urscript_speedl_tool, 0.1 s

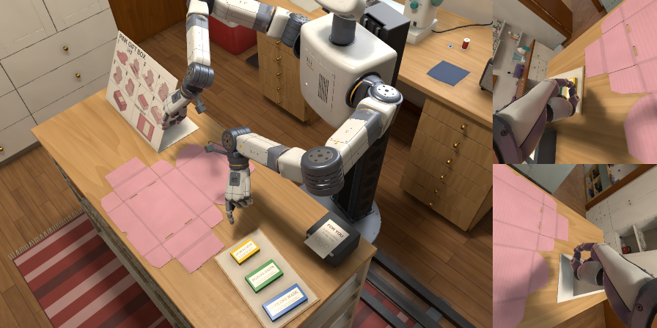R -304 1086 1120, 2 97 25, -98 7 -18, 0, tips 33 78 94, 29 110 121, 5 40 64, -10 38 59, -22 37 54. L -95 1164 807, 25 97 -1, 33 -7 94, 0, tips 32 -78 95, 29 -110 121, 5 -40 64, -10 -38 59, -22 -37 55. Base. Camera 2092, -6 77 64, 100 7 0

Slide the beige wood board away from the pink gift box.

speedl(in_tool([0.054, 0.017, 0.212, 0.00, 0.00, 0.00]), a=5) # right
rq_move(255) # right
set_thumb([0.000, 0.000, 0.000]) # right
set_index([0.000, 0.000, 0.000]) # right
set_middle([0.000, 0.000, 0.000]) # right
set_ring([0.000, 0.000, 0.000]) # right
set_little([0.000, 0.000, 0.000]) # right
speedl(in_tool([0.024, -0.016, 0.109, 0.00, 0.00, 0.00]), a=5) # left
rq_move(255) # left
set_thumb([0.000, 0.000, 0.000]) # left
set_index([0.000, 0.000, 0.000]) # left
set_middle([0.000, 0.000, 0.000]) # left
set_ring([0.000, 0.000, 0.000]) # left
set_little([0.000, 0.000, 0.000]) # left
set_base([0.000, 0.000, 0.00])
